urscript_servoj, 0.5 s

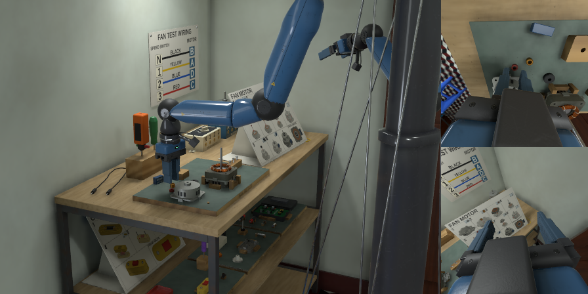R joints -1 -14 144 -1 -65 1, 496 -214 403, 91 0 -42, -1 -100 0, 94. L joints 42 12 77 0 -89 -18, 398 502 66, 0 0 -100, 41 -91 0, 24. Torso joints 817. Base. Camera -1265 1230 713, 84 -46 -29, -48 -88 0
servoj([-0.0099, -0.2498, 2.5217, -0.0142, -1.1330, 0.0142]) # right
rq_move(0) # right
servoj([0.7347, 0.2079, 1.3397, 0.0026, -1.5479, -0.3116]) # left
rq_move(191) # left
set_torso([0.817])
set_base([0.000, 0.000, 0.0000])

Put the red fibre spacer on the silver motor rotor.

servoj([-0.0111, -0.2491, 2.5211, -0.0157, -1.1331, 0.0153]) # right
servoj([0.7310, 0.2143, 1.2789, 0.0016, -1.4907, -0.3061]) # left
set_base([0.000, 0.000, 0.0001])
